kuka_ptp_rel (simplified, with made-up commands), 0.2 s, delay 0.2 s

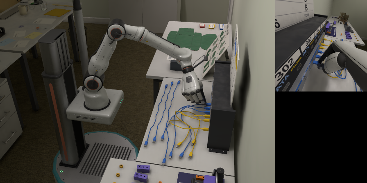R joints -13 21 99 -72 66 125, 724 -17 93, 48 0 -88, -1 -100 0, 0, tips 20 56 177, 23 78 179, 9 62 91, -14 59 81, -31 58 73. Torso joints 356. Base. Camera 745 -1514 1144, -22 81 -55, 97 24 -3

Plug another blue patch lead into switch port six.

PTP_REL {A1 0.01, A2 -0.35, A3 0.44, A4 -0.03, A5 -0.07, A6 0.11}
